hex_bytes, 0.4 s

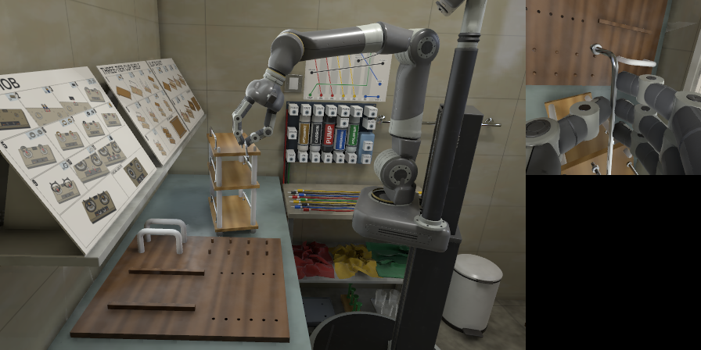R -45 244 1015, -42 90 -11, -90 -43 -10, 0, tips 0 -13 175, 30 10 178, 0 10 178, -30 10 178. Camera 647, 1 33 94, 100 -3 0

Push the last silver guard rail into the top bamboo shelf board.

39C7AB6517AA828789FFF800800800800800800800800800800800800
